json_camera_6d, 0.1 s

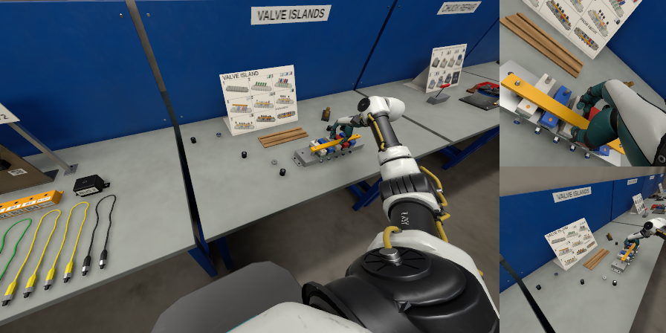R 404 -126 762, -1 67 74, -37 -69 62, 32, tips 15 24 124, 23 70 125, 6 72 126, -10 41 64, -21 39 60. Base. Head -23 46. Camera 571, 1 -67 -74
{"arm": {"position": [0.404, -0.126, 0.762], "rotation": [-0.928, 0.269, -0.259, -0.373, -0.691, 0.619], "gripper": 0.032, "thumb": [0.015, 0.024, 0.124], "index": [0.023, 0.070, 0.125], "middle": [0.006, 0.072, 0.126], "ring": [-0.010, 0.041, 0.064], "little": [-0.021, 0.039, 0.060]}, "base": [0.000, 0.000, 0.000], "head": [-0.402, 0.795]}

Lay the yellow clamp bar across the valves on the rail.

{"arm": {"position": [0.404, -0.147, 0.739], "rotation": [-0.927, 0.272, -0.258, -0.375, -0.691, 0.619], "gripper": 0.032, "thumb": [0.015, 0.024, 0.124], "index": [0.024, 0.070, 0.125], "middle": [0.006, 0.071, 0.126], "ring": [-0.010, 0.041, 0.066], "little": [-0.021, 0.040, 0.060]}, "base": [0.000, 0.000, 0.000], "head": [-0.401, 0.795]}
